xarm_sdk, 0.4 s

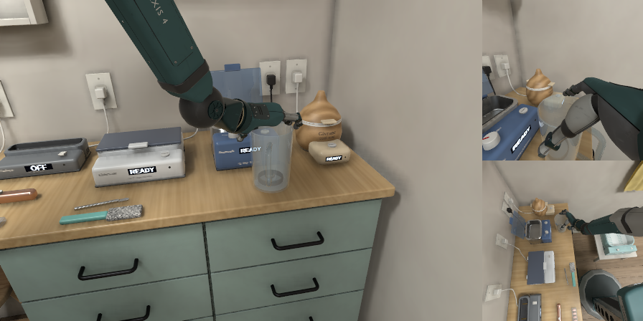R 615 437 925, 17 67 -72, 98 -3 20, 96, tips 15 -13 123, 21 106 124, 4 118 118. Camera 455 -226 1198, 13 88 -46, 99 -17 -4
arm.set_servo_cartesian([615.1, 437.0, 925.2, 164.3, -41.3, 98.6])
arm.set_gripper_position(850)
arm.move_thumb(15.0, -13.4, 122.5)
arm.move_index(20.8, 106.5, 123.9)
arm.move_middle(4.1, 118.2, 118.4)

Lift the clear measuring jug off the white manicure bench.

arm.set_servo_cartesian([612.5, 436.8, 935.9, 164.9, -41.2, 98.2])
arm.move_thumb(15.1, -22.4, 117.8)
arm.move_index(21.4, 116.3, 118.4)
arm.move_middle(4.0, 122.0, 116.1)
